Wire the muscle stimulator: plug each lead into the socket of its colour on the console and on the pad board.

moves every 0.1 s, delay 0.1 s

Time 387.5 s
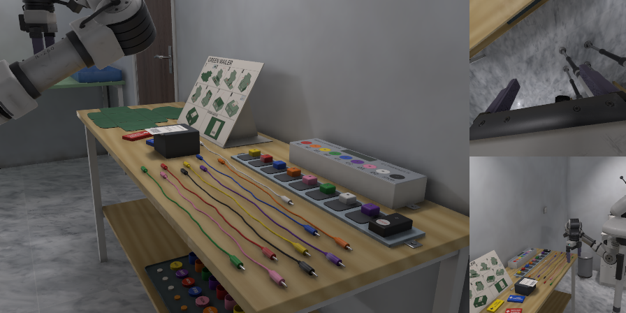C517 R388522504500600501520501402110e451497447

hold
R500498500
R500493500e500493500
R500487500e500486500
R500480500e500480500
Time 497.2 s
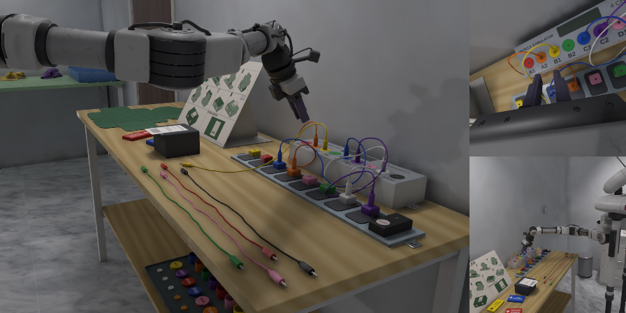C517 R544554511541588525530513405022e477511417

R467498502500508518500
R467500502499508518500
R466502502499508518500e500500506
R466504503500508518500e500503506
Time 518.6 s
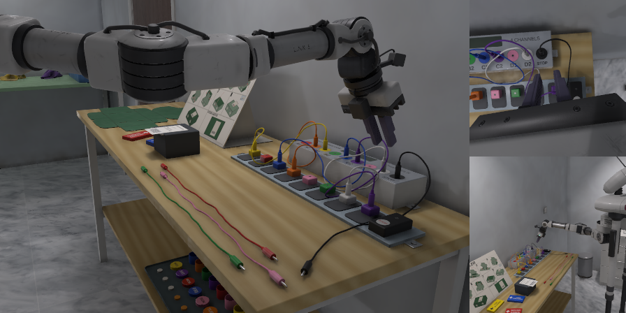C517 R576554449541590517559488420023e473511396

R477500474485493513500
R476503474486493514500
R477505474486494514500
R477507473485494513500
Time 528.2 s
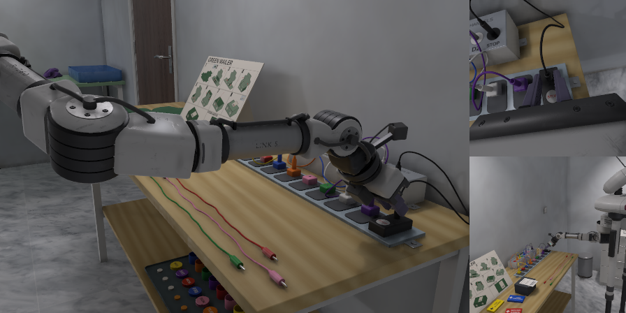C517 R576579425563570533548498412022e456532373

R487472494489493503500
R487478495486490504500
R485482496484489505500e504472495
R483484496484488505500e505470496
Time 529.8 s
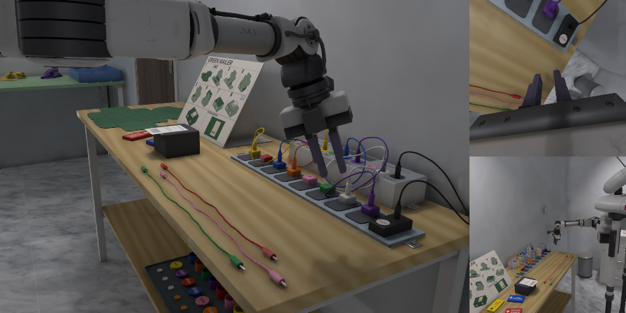C517 R542560418532594488591466477022e456496365

R476504497484489505500e501485503
R476506497485489505500e502489504
R477506497485489505500e501488503
R477507496485489504500e503488506
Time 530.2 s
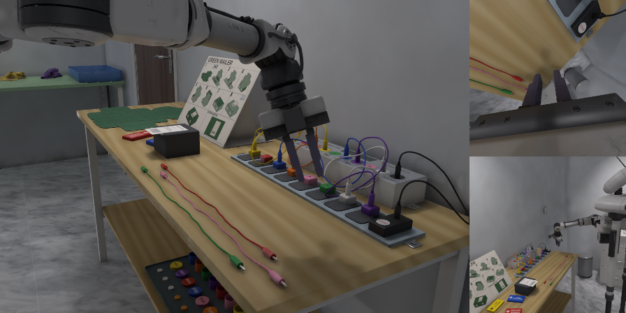C517 R532561417529591472595469500022e457491366

R477508497485489504500
R478509497485489505500
R478510497484489505500
R479511497484489505500
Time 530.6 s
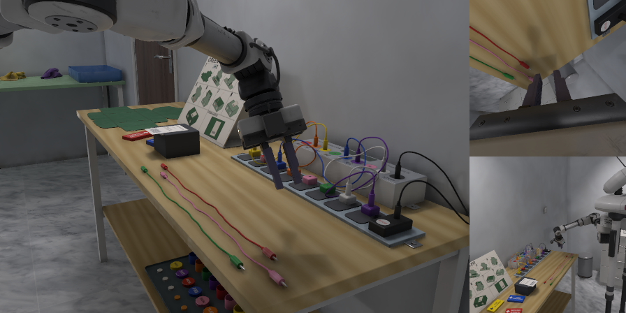C517 R524565416529586459595477519022e458488368

R479512497485489505500
R480513497485489505500
R481515497485489504500
R483517498486490504500
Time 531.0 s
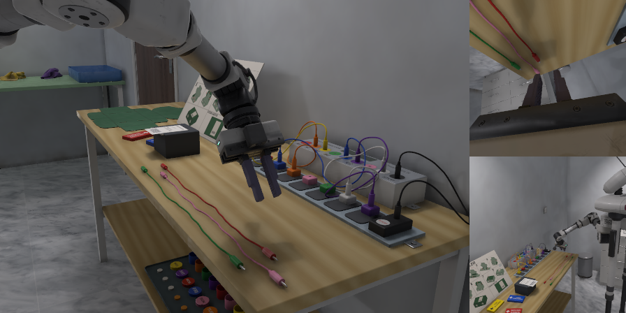C517 R515570415531577445592490538022e460486372

R484519498488492504500e510504515
R488516498492494502500
R493508499
R498502499
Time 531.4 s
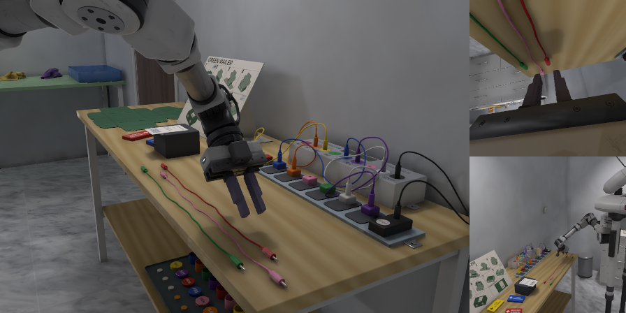C517 R510577414535570438587500548022e464488378

hold
hold
R505509492500500501500
R510517484
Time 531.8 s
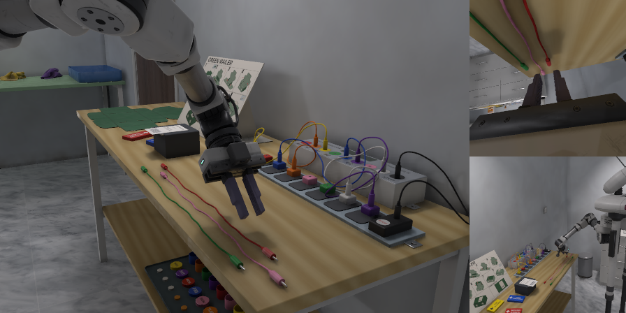C517 R510578413535570438587500548022e464488377

R513523479
R513524480500499500500
R510521485
R506516490
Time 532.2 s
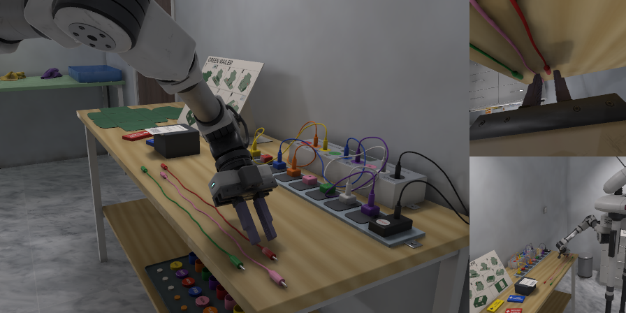C517 R515586405534570438587501549022e463493375

R503509494
hold
hold
R500502500500500500478
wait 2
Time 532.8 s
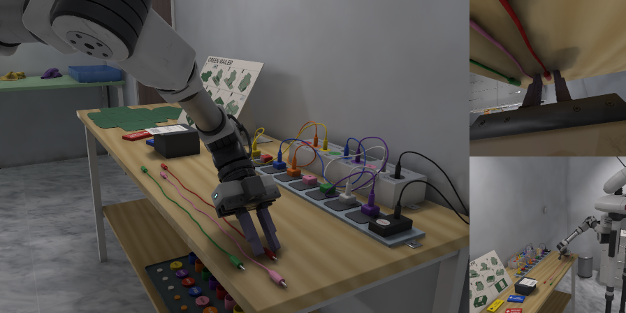C517 R516589403535570438587500549022e463495374

hold
hold
hold
R499499499
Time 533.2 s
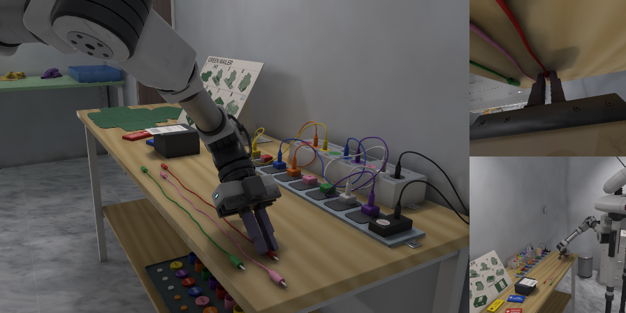C517 R516589404536570438587500549011e463495374

R500486500502501500500e498488499
R502470503504503499500
R504459511508506498500
R506457519512509497500
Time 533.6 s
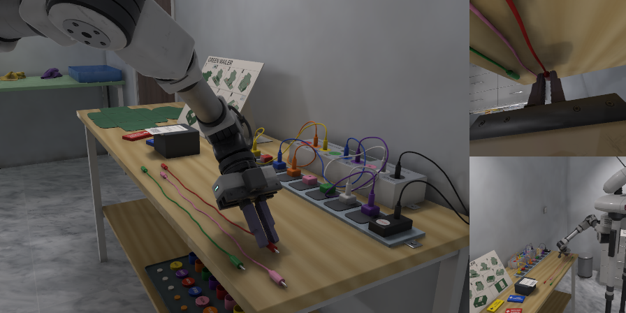C517 R516583404535571439588498548011e462490373

R509459527515511496500
R510463533515511495500e499490502
R511468538515511495500e504493509
R512472541515511496500e507497512
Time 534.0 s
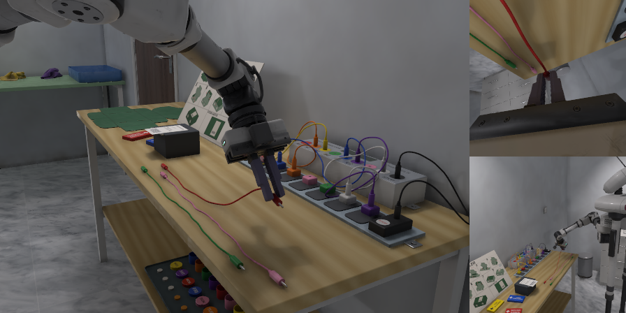C517 R519566414531581449593485533011e460484371

R513477542515511496500e509502513
R513480543515511495500e510504514
R513482544515511495500e511505516
R513484544515511496500e511506517
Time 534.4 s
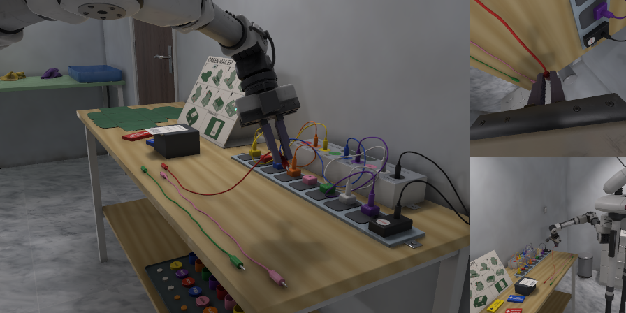C517 R525556432529588463596474513011e463484377

R513486544515511496500e511507518
R513487545515511495500e510509517
R512488545515511495500e510507519
R512490545516511495500e509507518
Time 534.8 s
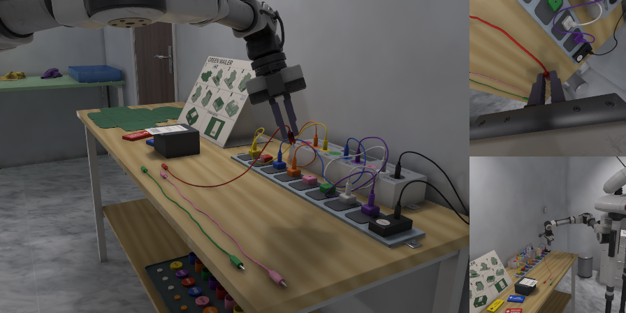C517 R530550450530593478594467491011e468487385

R512492545516511495500e509508519
R513493544515511495500e509511520
R512494544515510496500e508509520
R512495545516510496500
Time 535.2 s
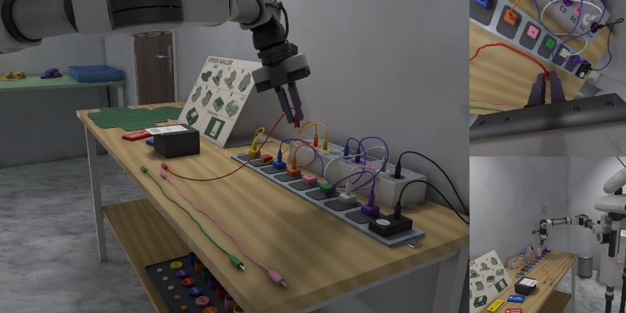C517 R535546469535594493588465468011e472491393

R512496544515511495500
R512498544515511495500
R512500544515511495500e506510523
R512501544516511495500e505511522
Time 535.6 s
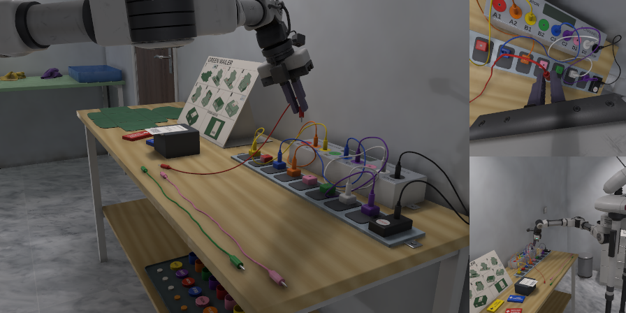C517 R541545490542590510578470446011e476496405

R511502543516511495500
R511504543516511495500
R510507543515511496500e503514526
R510509543515510496500e502513526
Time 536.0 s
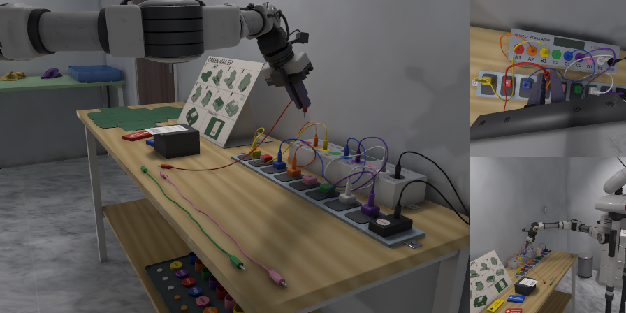C517 R546546508550584522566479428011e478502415

R510513541515510495500
R510518539515511495500
R509526535515511495500
R507533528513509496500
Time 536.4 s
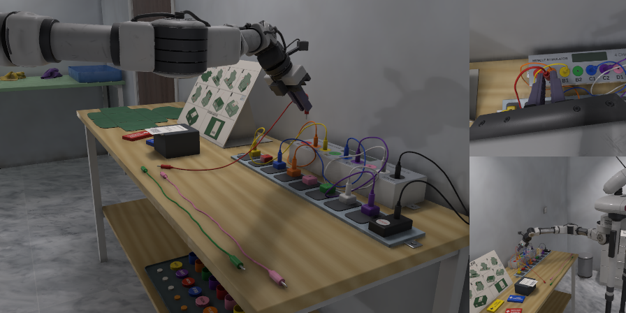C517 R550551523558576529555490417011e478508424

R504535517508505497500e496523513
R502531508
R500519502
hold
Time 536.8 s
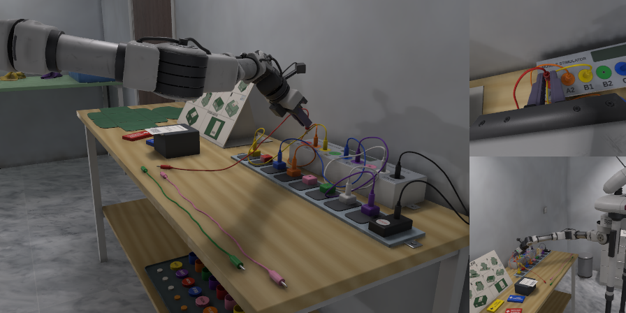C517 R552564531564570533547499412011e476518430

hold
hold
hold
hold
R501504500500500501500
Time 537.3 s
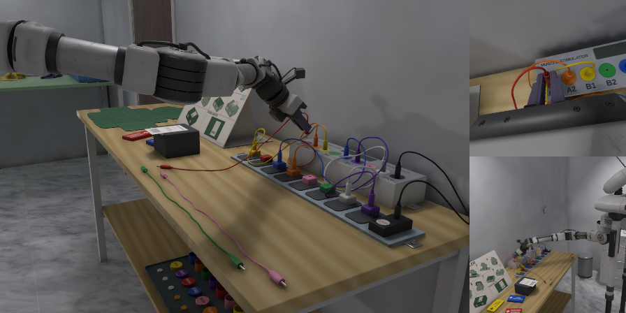C517 R552566531564570533547499412011e476519430

R501508500
R501510500
R500510500
R500512500
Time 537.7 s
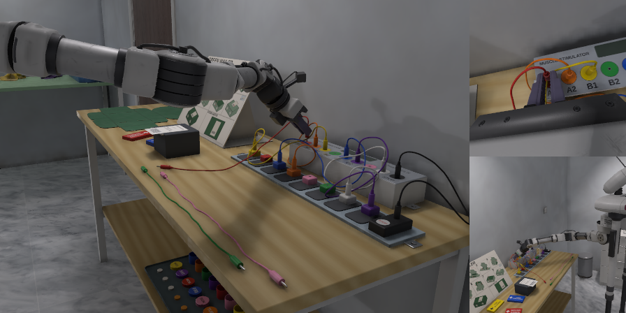C517 R553569531563570533547499412011e476520431

R499515500499500501500
R500518500498500502500
R500519500498500503500
R500519500
